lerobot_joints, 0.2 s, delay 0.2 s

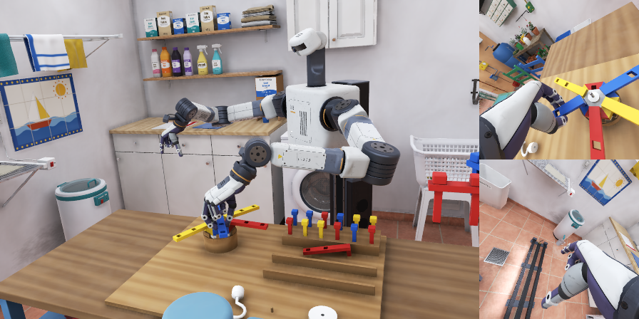R joints 72 51 -61 103 43 -112 94, 582 -339 151, 3 2 -100, 51 -86 0, 72, tips 16 -12 123, 15 105 123, 6 43 75, -10 40 66, -22 39 59. L joints 62 65 -53 93 73 -63 10, 614 382 119, 3 -1 -100, -97 23 -3, 16, tips 15 -31 124, 24 -62 126, 7 -62 125, -11 -43 56, -22 -42 51. Torso joints 715. Base. Camera 901 1292 570, -35 -89 -28, -92 38 -8
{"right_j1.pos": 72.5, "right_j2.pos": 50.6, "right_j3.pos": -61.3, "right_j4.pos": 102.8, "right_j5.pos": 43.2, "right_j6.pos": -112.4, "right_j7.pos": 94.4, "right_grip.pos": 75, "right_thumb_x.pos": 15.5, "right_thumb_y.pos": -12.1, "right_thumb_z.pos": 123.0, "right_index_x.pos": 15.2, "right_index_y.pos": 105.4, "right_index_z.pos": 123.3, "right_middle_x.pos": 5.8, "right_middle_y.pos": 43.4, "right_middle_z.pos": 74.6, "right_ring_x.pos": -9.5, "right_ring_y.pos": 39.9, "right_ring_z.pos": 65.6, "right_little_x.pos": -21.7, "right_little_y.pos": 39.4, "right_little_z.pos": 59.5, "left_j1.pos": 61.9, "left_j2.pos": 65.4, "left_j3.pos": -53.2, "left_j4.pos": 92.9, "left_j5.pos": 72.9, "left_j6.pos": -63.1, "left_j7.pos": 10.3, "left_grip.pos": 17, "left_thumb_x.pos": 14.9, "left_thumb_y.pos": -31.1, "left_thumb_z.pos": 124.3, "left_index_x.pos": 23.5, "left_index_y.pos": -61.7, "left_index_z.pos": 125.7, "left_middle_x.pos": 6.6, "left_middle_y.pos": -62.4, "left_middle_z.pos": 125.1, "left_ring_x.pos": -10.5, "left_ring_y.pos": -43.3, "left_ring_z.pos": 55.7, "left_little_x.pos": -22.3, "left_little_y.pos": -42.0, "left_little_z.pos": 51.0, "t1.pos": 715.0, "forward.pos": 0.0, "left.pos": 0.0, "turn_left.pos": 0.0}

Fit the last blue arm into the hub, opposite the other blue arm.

{"right_j1.pos": 72.5, "right_j2.pos": 50.6, "right_j3.pos": -61.3, "right_j4.pos": 102.9, "right_j5.pos": 43.2, "right_j6.pos": -112.5, "right_j7.pos": 94.5, "right_grip.pos": 74, "right_thumb_x.pos": 15.4, "right_thumb_y.pos": -12.5, "right_thumb_z.pos": 123.3, "right_index_x.pos": 15.2, "right_index_y.pos": 105.5, "right_index_z.pos": 123.3, "right_middle_x.pos": 5.7, "right_middle_y.pos": 43.4, "right_middle_z.pos": 74.8, "right_ring_x.pos": -9.5, "right_ring_y.pos": 39.8, "right_ring_z.pos": 65.6, "right_little_x.pos": -21.3, "right_little_y.pos": 39.4, "right_little_z.pos": 58.9, "left_j1.pos": 61.1, "left_j2.pos": 65.4, "left_j3.pos": -53.3, "left_j4.pos": 92.9, "left_j5.pos": 72.7, "left_j6.pos": -62.2, "left_j7.pos": 10.7, "left_grip.pos": 1, "left_thumb_x.pos": 17.2, "left_thumb_y.pos": -48.3, "left_thumb_z.pos": 118.5, "left_index_x.pos": 22.8, "left_index_y.pos": -52.7, "left_index_z.pos": 122.5, "left_middle_x.pos": 5.6, "left_middle_y.pos": -55.4, "left_middle_z.pos": 122.2, "left_ring_x.pos": -10.7, "left_ring_y.pos": -43.6, "left_ring_z.pos": 55.4, "left_little_x.pos": -21.9, "left_little_y.pos": -42.0, "left_little_z.pos": 51.2, "t1.pos": 715.0, "forward.pos": -0.2, "left.pos": 0.1, "turn_left.pos": 0.0}
